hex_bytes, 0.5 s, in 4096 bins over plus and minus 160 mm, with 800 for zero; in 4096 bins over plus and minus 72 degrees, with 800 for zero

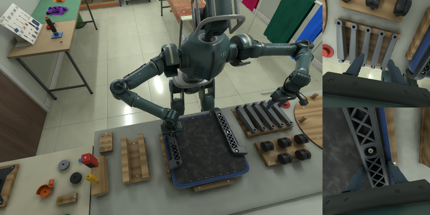R 32 874 408, 0 100 0, -98 0 -19, 60. L 618 746 523, 0 100 0, -98 0 -19, 60. Base. Camera 968, -2 82 58, 100 3 0

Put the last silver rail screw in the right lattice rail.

7FA81F6FD80080080073D80080080080080080073D800800800
